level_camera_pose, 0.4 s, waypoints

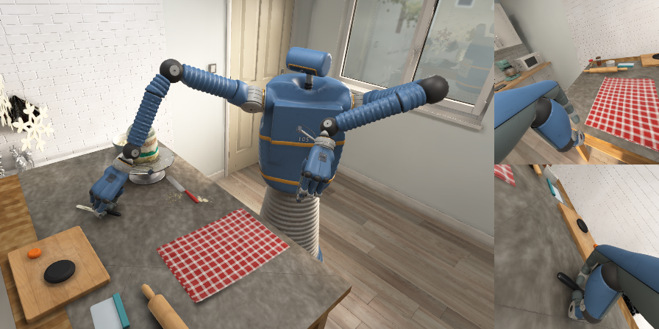R -615 955 1140, -35 94 4, -30 -7 -95, 2, tips 29 54 175, 33 94 178, 11 69 107, -18 66 95. L 262 767 1079, -26 96 -3, 11 6 99, 10, tips 26 -50 198, 29 -100 200, 11 -70 120, -18 -65 107. Camera 960, 2 50 86, 100 -5 0
R346739535465594504470493405002t500500500i500500500m500500500r500500500 L566692520474596497511506599010t500500500i500500500m500500500r500500500

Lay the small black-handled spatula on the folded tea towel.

R346737535465594505470494405000t501505498i501494498m500502495r500502495 Lt501501500i499500500
